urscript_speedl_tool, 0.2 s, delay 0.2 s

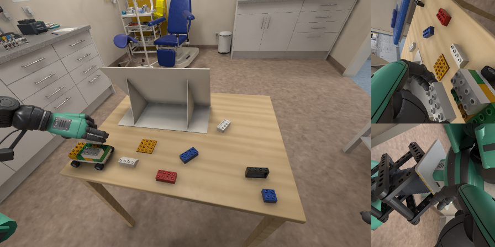R 212 249 26, -43 88 21, -44 0 -90, 76, tips 15 1 124, 24 92 125, 6 92 125, -10 40 66, -21 39 60. L -345 386 372, 10 86 49, -99 2 17, 58, tips 16 -8 124, 24 -80 125, 6 -81 125, -10 -43 56, -22 -42 51. Base. Head 20 32. Camera 488, -5 68 73, 100 7 0

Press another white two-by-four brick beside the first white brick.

speedl(in_tool([0.000, 0.000, 0.000, 0.00, 0.00, 0.00]), a=5) # right
rq_move(53) # right
set_thumb([0.000, 0.000, 0.000]) # right
set_index([0.000, 0.000, 0.000]) # right
set_middle([0.000, 0.000, 0.000]) # right
set_ring([0.000, 0.000, 0.000]) # right
set_little([0.000, 0.000, 0.000]) # right
speedl(in_tool([0.000, 0.000, 0.000, 0.02, -0.02, -0.03]), a=5) # left
rq_move(140) # left
set_thumb([0.000, 0.000, 0.000]) # left
set_index([0.000, 0.000, 0.000]) # left
set_middle([0.000, 0.000, 0.000]) # left
set_ring([0.000, 0.000, 0.000]) # left
set_little([0.000, 0.000, 0.000]) # left
set_base([0.000, 0.000, 0.00])
set_head([0.00, 0.00])
